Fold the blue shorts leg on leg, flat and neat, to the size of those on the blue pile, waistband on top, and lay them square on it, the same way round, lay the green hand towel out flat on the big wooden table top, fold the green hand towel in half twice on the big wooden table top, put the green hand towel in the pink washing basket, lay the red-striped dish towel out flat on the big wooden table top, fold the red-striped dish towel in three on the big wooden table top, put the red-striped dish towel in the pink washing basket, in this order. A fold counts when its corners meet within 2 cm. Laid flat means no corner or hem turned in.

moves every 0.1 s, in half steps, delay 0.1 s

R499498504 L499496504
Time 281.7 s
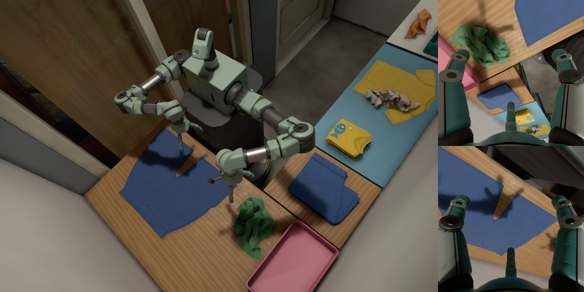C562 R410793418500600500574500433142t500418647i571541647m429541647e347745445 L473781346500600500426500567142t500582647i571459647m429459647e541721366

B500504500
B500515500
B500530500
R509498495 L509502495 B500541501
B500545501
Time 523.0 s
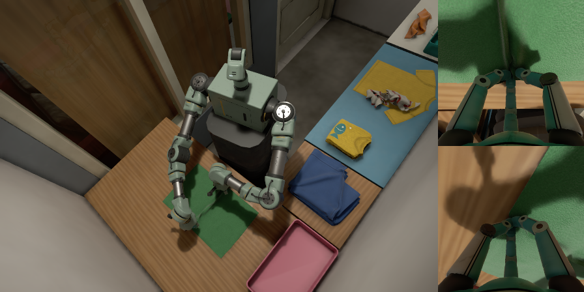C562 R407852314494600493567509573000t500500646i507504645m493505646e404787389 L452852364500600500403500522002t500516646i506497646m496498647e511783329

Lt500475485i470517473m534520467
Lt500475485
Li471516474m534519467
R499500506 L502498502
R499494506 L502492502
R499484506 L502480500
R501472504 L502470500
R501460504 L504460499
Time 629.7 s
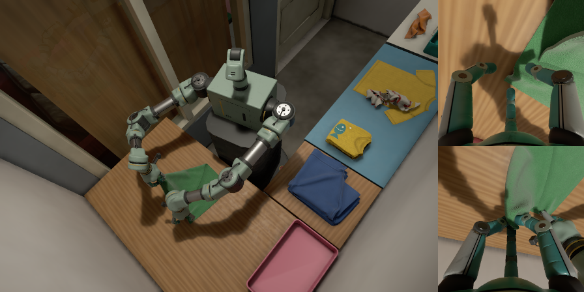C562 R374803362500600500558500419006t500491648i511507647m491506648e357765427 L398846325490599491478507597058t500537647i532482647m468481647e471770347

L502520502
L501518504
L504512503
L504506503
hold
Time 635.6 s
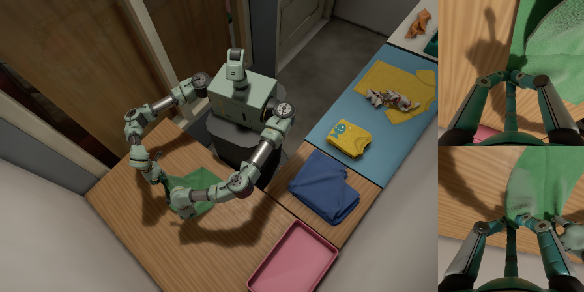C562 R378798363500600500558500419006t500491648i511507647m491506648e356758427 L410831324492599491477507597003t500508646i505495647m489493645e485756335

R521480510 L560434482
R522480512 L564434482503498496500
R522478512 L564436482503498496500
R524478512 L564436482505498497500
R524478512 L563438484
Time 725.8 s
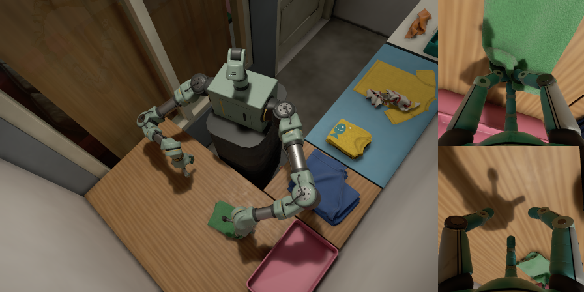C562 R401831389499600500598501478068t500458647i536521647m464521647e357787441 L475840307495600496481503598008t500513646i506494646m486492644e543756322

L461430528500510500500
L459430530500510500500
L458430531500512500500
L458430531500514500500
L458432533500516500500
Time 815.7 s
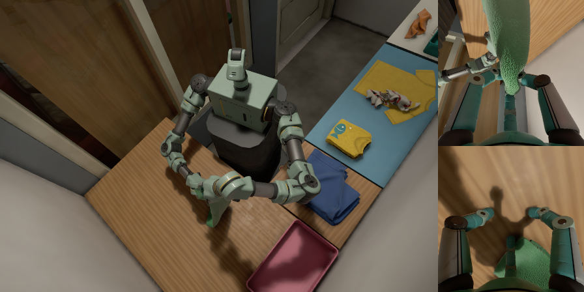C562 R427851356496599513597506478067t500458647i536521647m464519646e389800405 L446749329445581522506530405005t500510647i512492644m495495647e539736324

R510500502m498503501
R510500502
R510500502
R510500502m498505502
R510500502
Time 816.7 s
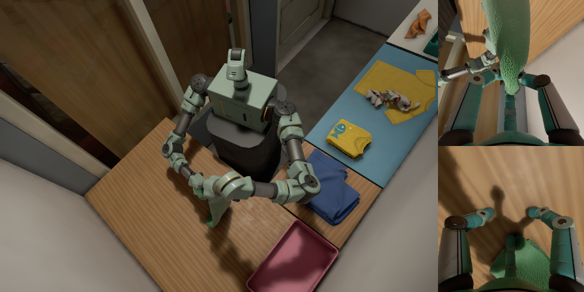C562 R431851355496599513597506478066t500458647i536521647m465520646e391800403 L446749329445581522506530405005t500510647i512492644m495495647e539736324

R511500504
R512500502
R510500502
R508502503
R506502503m496505501
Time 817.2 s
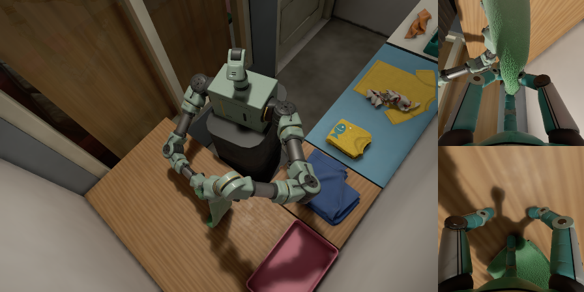C562 R433851355496599513597506478067t500458647i536521647m465521646e392800402 L446749329445581522506530405005t500510647i512492644m495495647e539736324

R506502503
hold
hold
hold
hold
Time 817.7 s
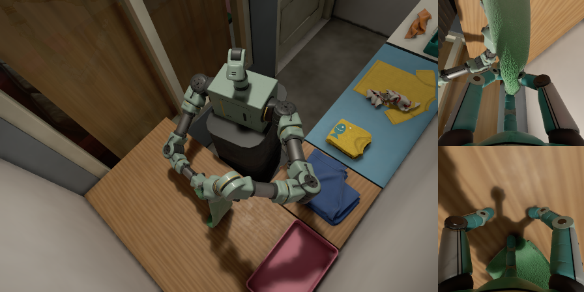C562 R433851355497599512597506478067t500458647i536521647m465520647e392800402 L446749329445581522506530405005t500510647i512492644m495495647e539736324

hold
Rm495505501
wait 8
Rm495505502
hold
Rm494505502
R501502504
hold
hold
Rm494506501
hold
hold
hold
hold
Rm494506500
hold
hold
hold
hold
hold
Rm496504501
hold
hold
Rm496503502
hold
Rm497503502
hold
Rm497503501
hold
hold
hold
hold
Rm497502501
hold
hold
hold
hold
hold
Rm498502500
hold
hold
hold
R497500506 L501486504498502502500
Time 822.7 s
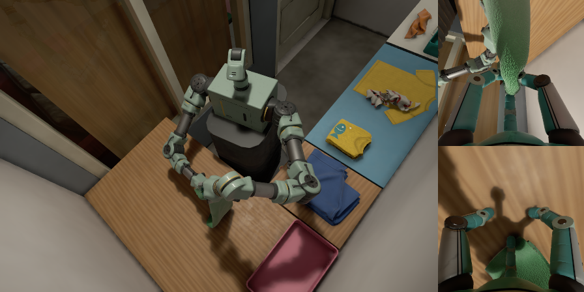C562 R433851355497599513597506478068t500458647i536521647m464521646e392800402 L446749329445581522506530405005t500510647i512492644m495495647e539736324

R493496507 L502470502496504501500
R487492508m499501501 L504450503491506503500
R481486507 L505438505489508502500
R478480509m501499500 L507434505485510504500
R480476511500498500500m502498500 L509438508483512505500
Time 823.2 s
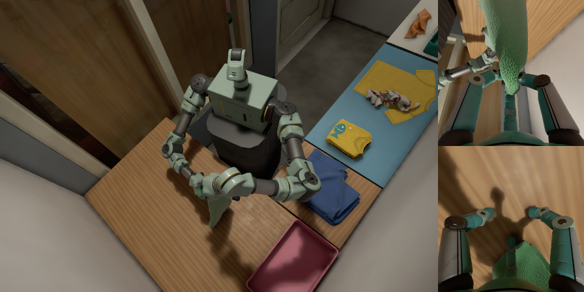C562 R430850355497599513597506478069t500458647i536521647m462522647e390798403 L447739329445581520500524403004t500510647i511492644m495495647e538729326

R481472515498496500500 L511450508479514505500
R483470515496492499500 L511460510475516504500
R483468517496490497500e478490512 L511468510473518502500
R485466518496488497500e480492513 L510472512471520501500
R485464516496488497500 L510478514471520501500
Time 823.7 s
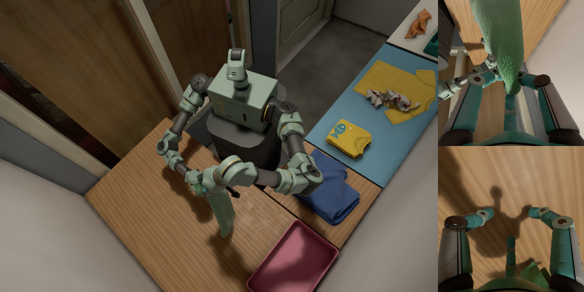C562 R427844358497599511599505484067t500458647i536521647m464521647e384795405 L449731330445582512488506401004t500510647i511492644m495495647e539722328

R487466514494488497500 L512480514471518503500
R490470511494490497500 L512486514473518504500
R492476509496490497500 L514488514473520502500
R497480506498490500500 L514492513476522498500
R497482504498492500500 L514494513479522492500
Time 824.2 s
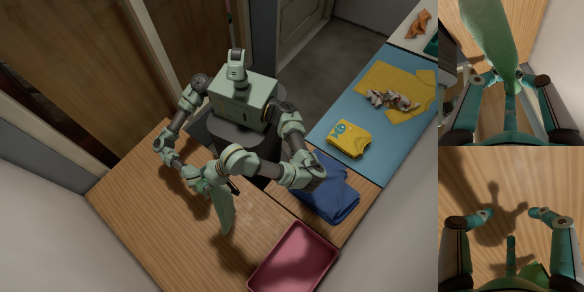C562 R425838360498600507600503492067t500458647i536521647m464521647e380792407 L452728332445583503473486405004t500510647i510491644m495495647e542719330

R499484504498492500500 L514496513479524490500
R499486504498492500500 L512496514480524488500
R501488504498492500500 L514498514480526488500
R502488502498492500500 L514496514482524487500
R502488502498492498500 L516498513482524487500i474519478
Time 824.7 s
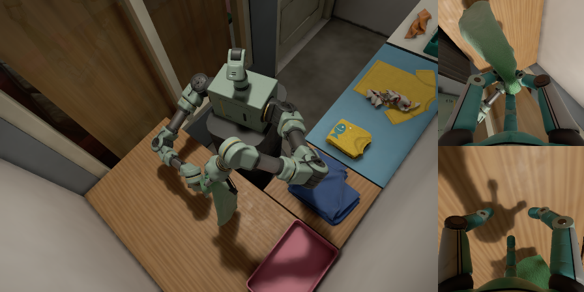C562 R425835360498600506600503498067t500458647i536521647m464521647e379791407 L455728334452588500455476414004t500510647i509491644m494496647e543714332

R501486504 L516496513482524489500
R501488504500492498500 L516496513480526488500
R501488504498492500500 L516496513480526488500
R503488505498492500500 L516496513480526486500
R503488505498492500500 L516498515482524487500
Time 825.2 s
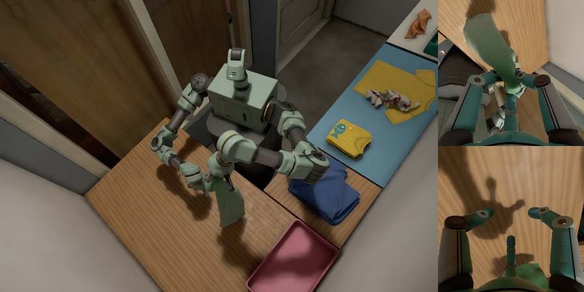C562 R425833361498600505600502504067t500458647i536521647m464521647e379790407 L459728336460591496437469428004t500510647i509490644m494496647e543710334

R503488505498492500500 L518496515482524489500
R503490505498492500500 L518496515482524489500
R503490505498494500500 L520496514480524488500
R503490505498494500500 L518498515480524486500
R503490505498492500500 L520498515480526486500
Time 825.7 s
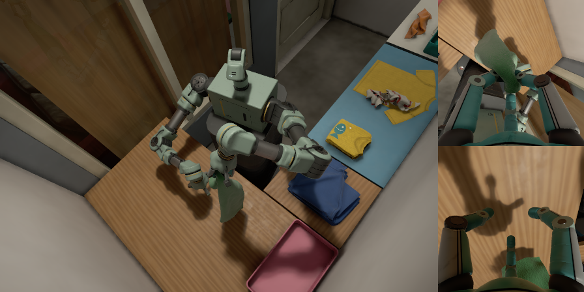C562 R426832361498600504600501509067t500458647i536521647m464521647e378789407 L463728338467594489423466446004t500510647i508490644m494496647e544705337

R503490505498492498500 L520496515482526489500
R503492505500492498500 L520496515482526489500
R505492505500492500500 L520496515482524489500
R505492505498492500500 L522498516480524486500
R505492505498492500500 L522498516480524486500
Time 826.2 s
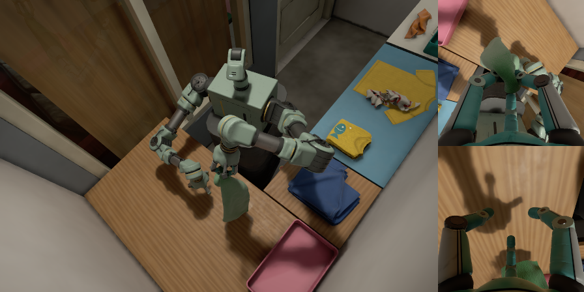C562 R427830361499600503599501515067t500458647i536521647m464521647e378788407 L468728340472594482412468466004t500510647i508490644m494496647e547702340

R505494505498494500500 L522498516480524488500
R505494507498494500500e506512501 L522496516482524489500
R507494505498492500500e506512501 L524496516482526489500
R507496505498492498500 L526496516482526487500
R507496505498492500500 L526498516482526487500
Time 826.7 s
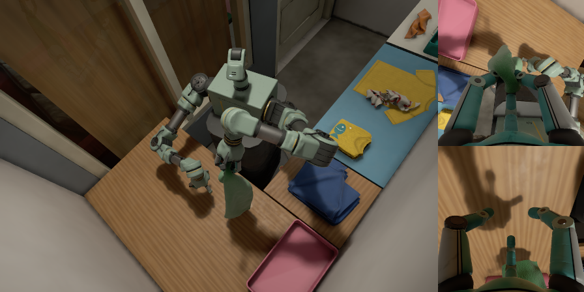C562 R428829362499600502598501521067t500458647i536521647m464521647e379789407 L473728343476593473405473488004t500510647i507489644m494497647e550699343

R507496505498492500500 L524498516482524489500
R507496505 L522498516482522489500
R506496503500494498500 L520498514483520491500
R506496503500496498500 L516498511487516492500
R504496503500496500500 L512496510491512494500
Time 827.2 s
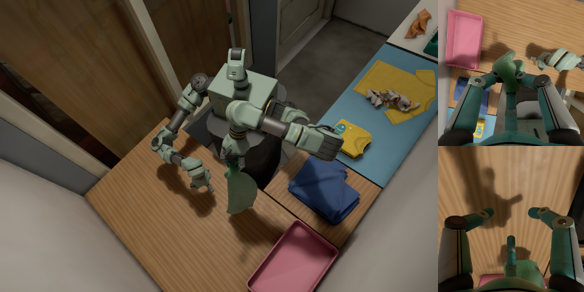C562 R429829362500600501597500525067t500458647i536521647m464521647e379790407 L478728345479591465402480507004t500510647i507489644m494497647e554697346

hold
hold
R499498504
hold
hold
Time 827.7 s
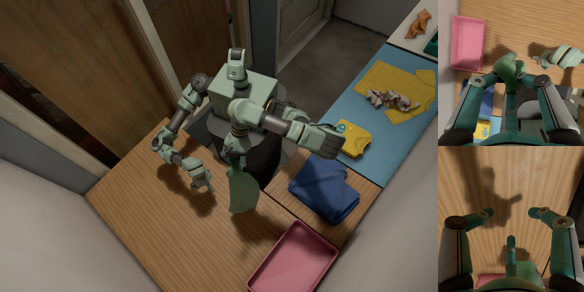C562 R430829363499600501596500526067t500458647i536521647m464521647e379790406 L479728346479591463402481510004t500510647i507489644m494497647e554696347

hold
hold
L497498504
hold
hold
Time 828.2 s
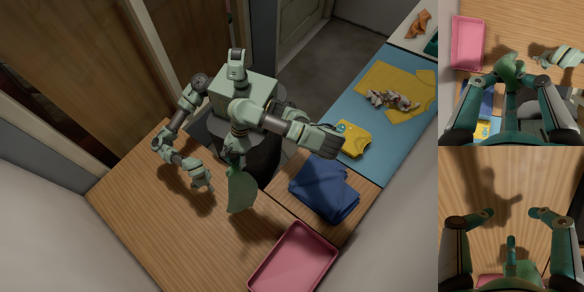C562 R430829363499600501596500526067t500458647i536521647m464521647e379790406 L478728346479591463402481510004t500510647i507489644m494497647e554696347

L499496504
hold
hold
hold
B496500497
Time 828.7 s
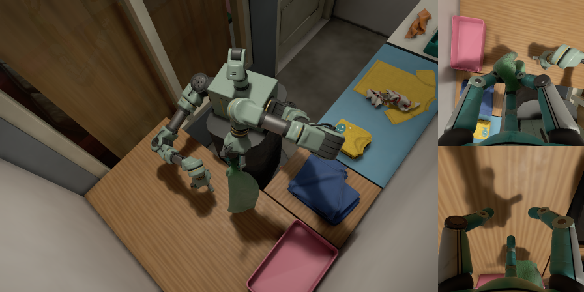C562 R430829363499600501596500526067t500458647i536521647m464521647e379790407 L478728346479591463402481510004t500510647i507489644m494497647e554696347

B484499489
B469498478
R504492511498500500500 B455497468
R504490515 B445496461
B439496458
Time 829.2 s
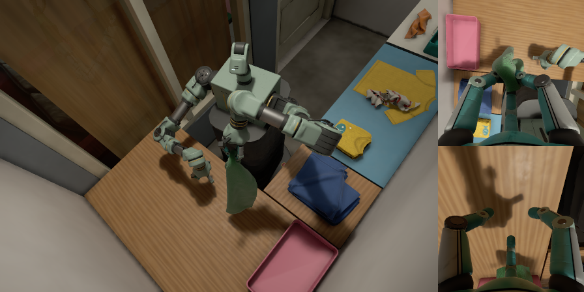C562 R430829383500600501598500518067t500458647i536521647m464521647e384789431 L478728362476591465403481518004t500510647i506489644m494497647e553695357

R500498502 L499498504 B439496458
B445497461
B455498468
B469498478
B485499489
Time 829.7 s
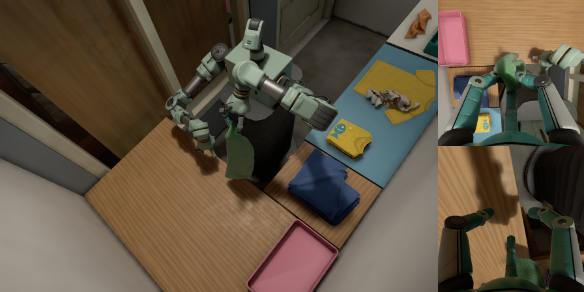C562 R435829414500600500600500506067t500458647i536521647m464521647e395790467 L479728388472590468406481530004t500510647i506489644m493497647e553696372

hold
hold
hold
hold
hold
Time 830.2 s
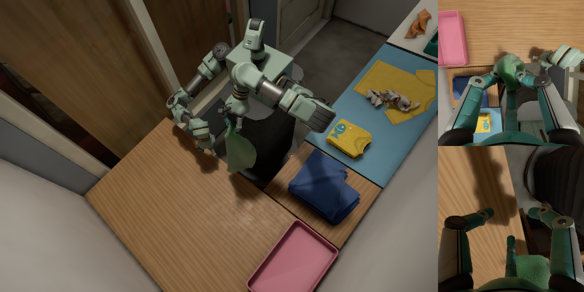C562 R434830414500600501600500505067t500458647i536521647m464521647e395790468 L478729387472591469407482531004t500510647i506489644m493497647e553696373

hold
hold
hold
hold
hold
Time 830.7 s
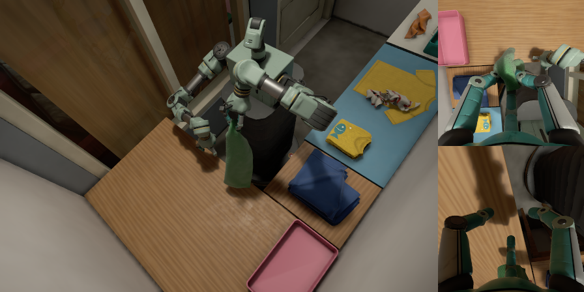C562 R435829415500600501600500505067t500458647i536521647m464521647e395790468 L479728388472591469407481531004t500510647i506489644m493497647e553696373

hold
hold
hold
hold
hold
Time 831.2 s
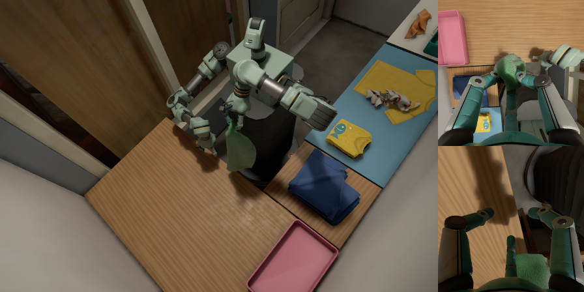C562 R435829415500600501600500505067t500458647i536521647m464521647e395790468 L479728388472591469407481531004t500510647i506489644m493497647e553696373

L500498502
hold
hold
hold
hold
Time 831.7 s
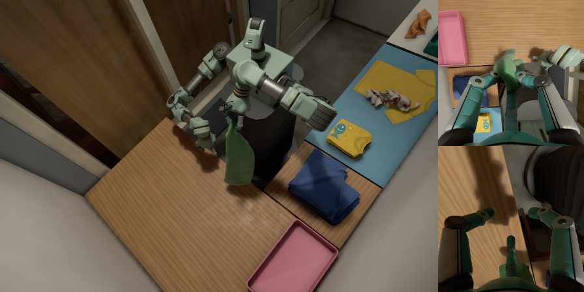C562 R435829415500600501600500505067t500458647i536521647m464521647e395790468 L479728388472591469407481531004t500510647i506489644m493497647e553696373

hold
hold
hold
hold
hold
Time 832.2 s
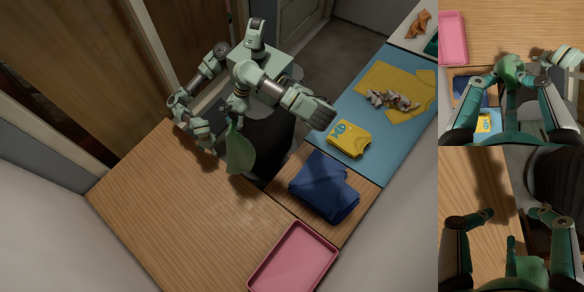C562 R435829415500600501600500505067t500458647i536521647m464521647e395790468 L479728388472591469407481531004t500510647i506489644m493497647e553696373

hold
hold
hold
hold
hold
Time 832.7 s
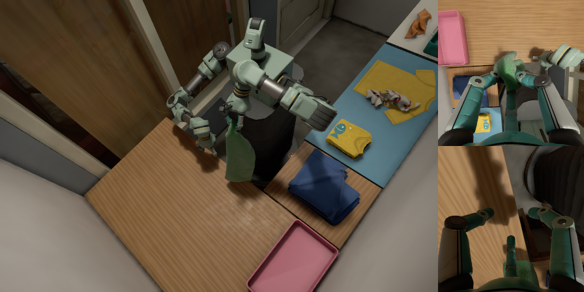C562 R435829415500600501600500505067t500458647i536521647m464521647e395790468 L479728388472591469407481531004t500510647i506489644m493497647e553696373

hold
hold
hold
hold
hold
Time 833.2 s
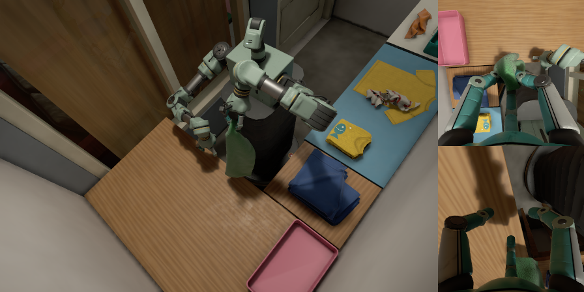C562 R435829415500600501600500505067t500458647i536521647m464521647e395790468 L479728388472591469407481531004t500510647i506489644m493497647e553696373

hold
hold
hold
hold
hold
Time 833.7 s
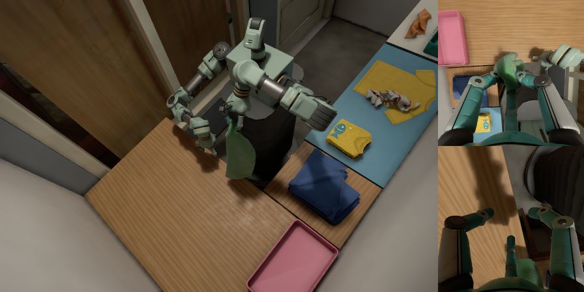C562 R435829415500600501600500505067t500458647i536521647m464521647e395790468 L479728388472591469407481531004t500510647i506489644m493497647e553696373

hold
hold
hold
hold
hold
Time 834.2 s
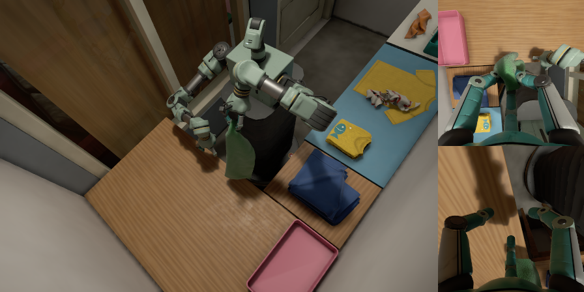C562 R435829415500600501600500505067t500458647i536521647m464521647e395790468 L479728388472591469407481531004t500510647i506489644m493497647e553696373

hold
hold
hold
hold
hold
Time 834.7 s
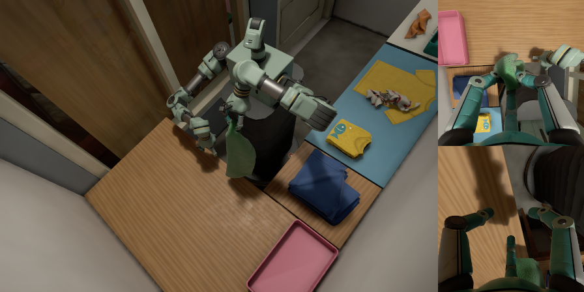C562 R435829415500600501600500505067t500458647i536521647m464521647e395790468 L479728388472591469407481531004t500510647i506489644m494497647e553696373

hold
hold
hold
hold
hold
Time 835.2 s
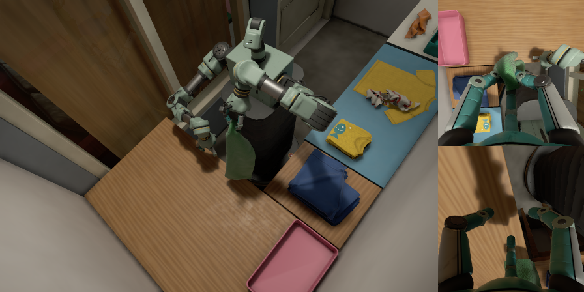C562 R435829415500600501600500505067t500458647i536521647m464521647e395790468 L479728388472591469407481531004t500510647i506489644m494497647e553696373

hold
hold
hold
hold
hold
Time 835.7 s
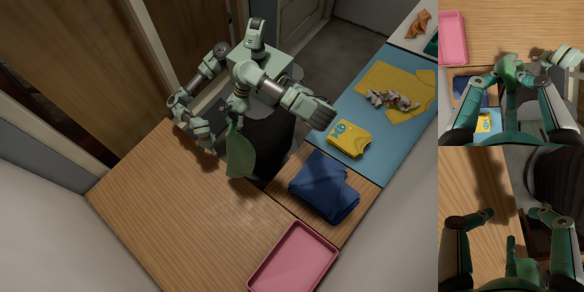C562 R435829415500600501600500505067t500458647i536521647m464521647e395790468 L479728388472591469407481531004t500510647i506489644m494497647e553696373

hold
hold
hold
hold
hold
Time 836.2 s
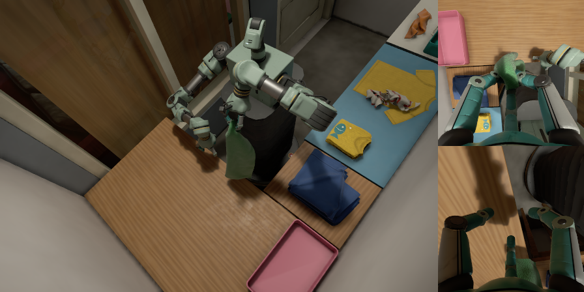C562 R435829415500600501600500505067t500458647i536521647m464521647e395790468 L479728388472591469407481531004t500510647i506489644m494497647e553696373

hold
hold
hold
hold
hold
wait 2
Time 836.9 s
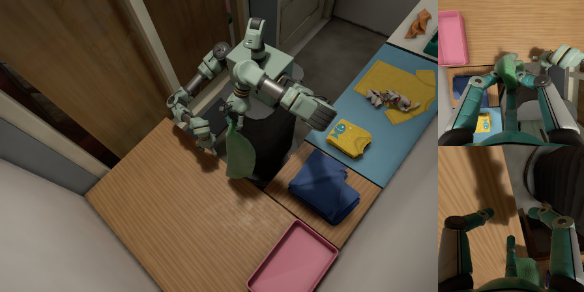C562 R435829415500600501600500505067t500458647i536521647m464521647e395790468 L479728388472591469407481531004t500510647i506489644m494497647e553696373

hold
hold
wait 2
L501498504500502498500
L501498504503504496500
L503498507503506494500
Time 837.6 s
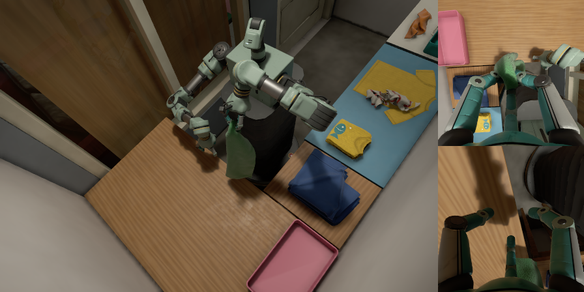C562 R435829415500600501600500505067t500458647i536521647m464521647e395790468 L479728388472591469407482532004t500510647i506489644m494497647e553696373

L505496509505508493500
L504496511505510493500
L506498511508512491500
L506498511508514489500
L506498511510514489500
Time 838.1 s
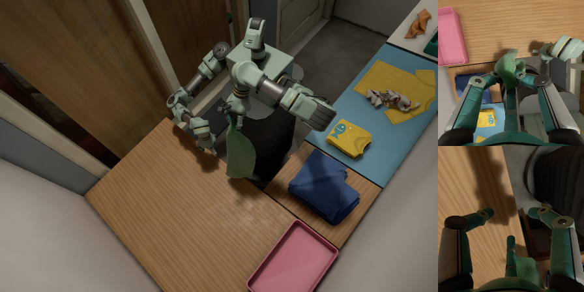C562 R435829415500600501600500505067t500458647i536521647m464521647e395790468 L480729390476594476408486538004t500510647i506489644m493497647e552696373

L506498511510514489500
L506498511508514489500
L506498511508514489500
L506498511508514489500
L506498511508514489500
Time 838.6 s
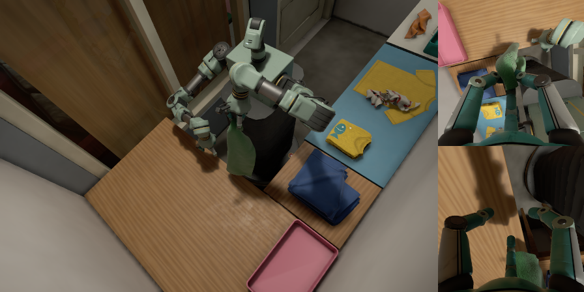C562 R435829415500600501600500505067t500458647i536521647m464521647e395790468 L482729391481597485412490546004t500510647i506489643m493497647e551696373

L504498511508514487500
L504500511508514487500
L504498511508512489500
L506500511508512489500
L506498511508514489500
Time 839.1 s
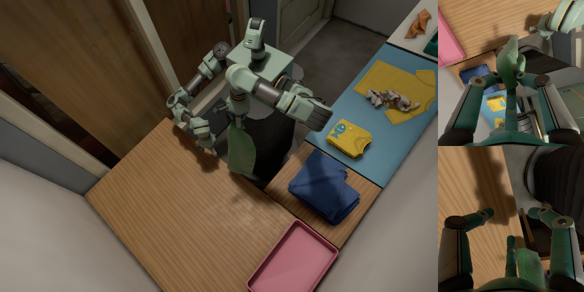C562 R435829415500600501600500505067t500458647i536521647m464521647e395790468 L483729393489599492416495555004t500510647i505489643m493497647e549696373

L506498513508514489500
L506498513508514489500
L506498511508512489500
L506498511510512489500
L506498511510514489500
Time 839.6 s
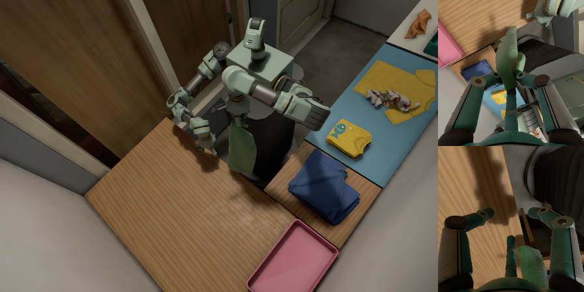C562 R435829415500600501600500505067t500458647i536521647m464521647e395790468 L484729395497600500422498562004t500510647i505489643m493497647e548695373

L506500511508514489500
L504500511506512489500
L504500511506510491500
L505498509505508493500
L503498507505508495500
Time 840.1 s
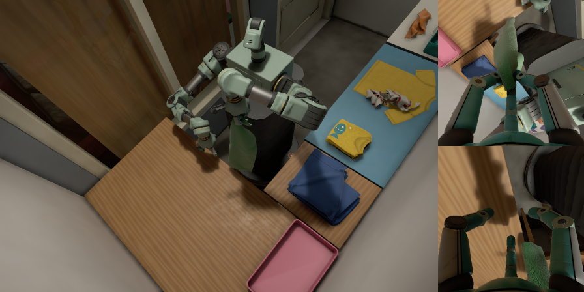C562 R435829415500600501600500505067t500458647i536521647m464521647e395790468 L485730397504600505428500569004t500510647i505489643m493497647e545695374

hold
hold
hold
hold
hold
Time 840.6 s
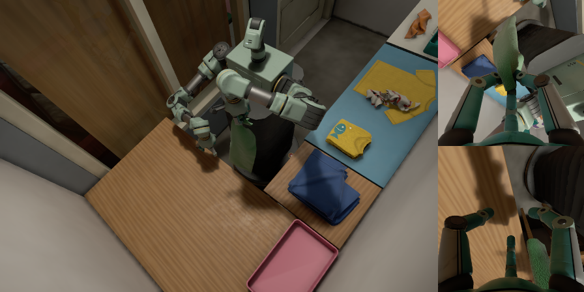C562 R435829415500600501600500505067t500458647i536521647m464521647e395790468 L486730397506600507429500570004t500510647i505489643m493497647e545695374

hold
hold
hold
hold
hold
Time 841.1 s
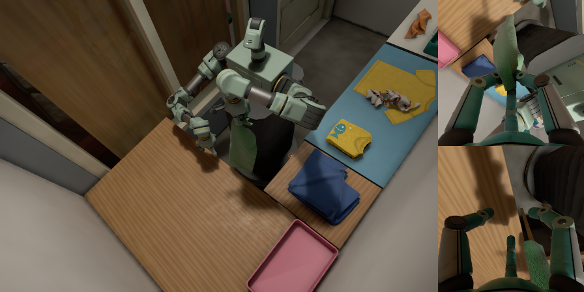C562 R435829415500600501600500505067t500458647i536521647m464521647e395790468 L486730397506600507429500570004t500510647i505489643m493497647e545695374

hold
hold
hold
hold
hold
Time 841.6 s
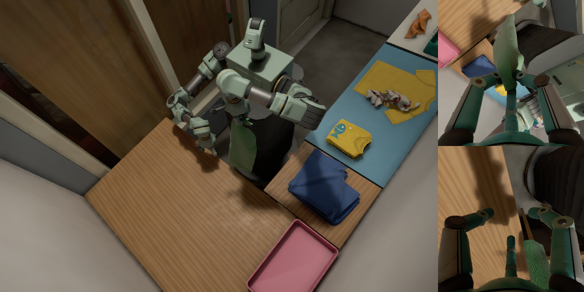C562 R435829415500600501600500505067t500458647i536521647m464521647e395790468 L486730397506600507429500570004t500510647i505489643m493497647e545695374

hold
hold
hold
hold
hold
hold
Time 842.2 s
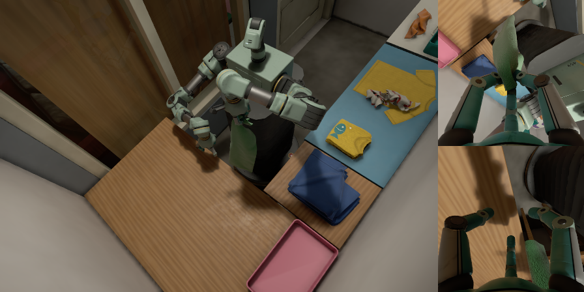C562 R435829415500600501600500505067t500458647i536521647m464521647e395790468 L486730397506600507429500570004t500510647i505489643m493497647e545695374

hold
hold
hold
hold
hold
